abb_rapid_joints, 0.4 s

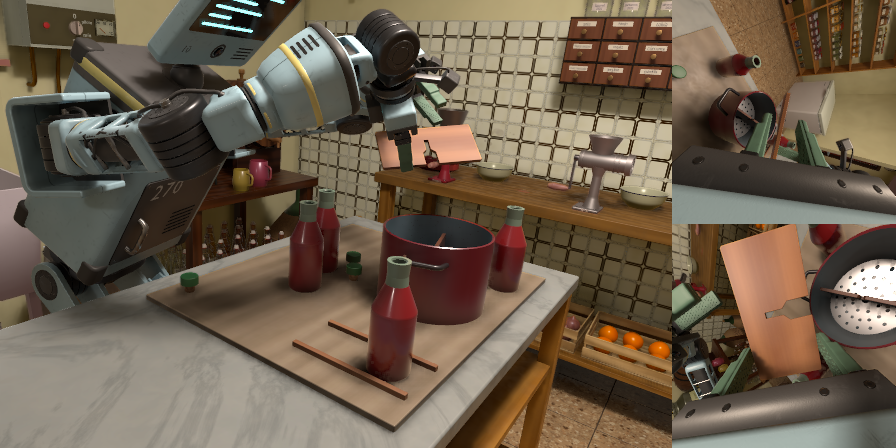R joints 129 21 -65 59 -67 90 20, 624 -67 271, 1 66 -75, 43 -68 -59, 86. L joints 127 25 -62 88 -112 70 96, 660 38 326, 69 -49 -53, 19 -59 78, 34. Torso joints 358. Base. Camera 830 -927 393, -33 90 -30, 93 36 6
T_ROB_R: MoveAbsJ [128.6,21.1,-64.5,59.0,-67.4,89.9,20.5], vmax, fine, tool0;
T_ROB_R: g_MoveTo 85.8;
T_ROB_L: MoveAbsJ [127.0,24.7,-62.1,88.0,-112.3,69.5,96.1], vmax, fine, tool0;
T_ROB_L: g_MoveTo 33.9;
Set_torso [358.2];
Set_base [0.0,0.0,0.0];

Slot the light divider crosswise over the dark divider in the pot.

T_ROB_R: MoveAbsJ [128.8,20.1,-64.3,57.9,-67.5,89.0,21.4], vmax, fine, tool0;
T_ROB_R: g_MoveTo 75.9;
T_ROB_L: MoveAbsJ [127.0,24.8,-62.1,88.0,-112.2,69.6,96.0], vmax, fine, tool0;
